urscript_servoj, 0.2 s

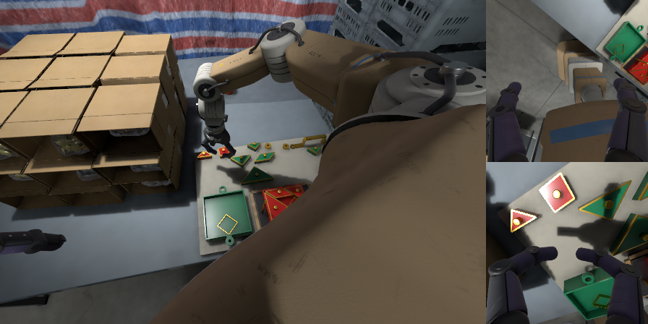R joints 78 34 -107 74 -64 -3 -71, 420 -321 104, 0 1 -100, -93 -36 0, 22, tips 0 -20 130, 0 19 131. L joints 133 18 -84 121 -83 45 -72, 254 128 481, 0 0 -100, 0 -100 0, 126, tips 0 75 146, 0 -74 147. Torso joints 601. Base. Head -48 56. Camera 64 -54 709, 37 -42 -83, -74 -67 0
servoj([1.3540, 0.5984, -1.8665, 1.2844, -1.1131, -0.0547, -1.2447]) # right
rq_move(210) # right
set_thumb([0.000, -0.020, 0.130]) # right
set_index([0.000, 0.019, 0.131]) # right
servoj([2.3295, 0.3109, -1.4580, 2.1040, -1.4571, 0.7839, -1.2586]) # left
rq_move(0) # left
set_thumb([0.000, 0.075, 0.146]) # left
set_index([0.000, -0.074, 0.147]) # left
set_torso([0.601])
set_base([0.000, 0.000, 0.0000])
set_head([-0.8389, 0.9769])

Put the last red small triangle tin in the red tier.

servoj([1.3909, 0.3618, -2.0154, 0.8544, -1.0611, 0.1865, -1.4674]) # right
servoj([2.3339, 0.3114, -1.4567, 2.1001, -1.4593, 0.7900, -1.2624]) # left
set_torso([0.600])
set_base([0.000, 0.000, -0.0001])
